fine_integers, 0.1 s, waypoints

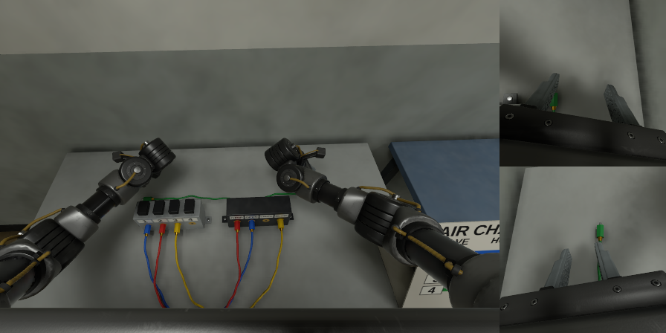R 577 -220 88, 16 -63 -76, -97 -26 1, 37. L 569 378 98, 18 61 -77, 98 -17 10, 71. Base. Head 0 55. Camera 122 0 788, 57 0 -82, 0 -100 0
57692,-22049,8807,20659,-15760,7592,3750,56886,37808,9838,-20091,-17423,-8066,7137,0,0,0,4,9588

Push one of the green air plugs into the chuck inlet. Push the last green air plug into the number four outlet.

55876,-26306,6241,18418,-17071,7385,3750,54902,35175,6558,-18375,-18504,-6528,6890,18,1,-1,-19,9583
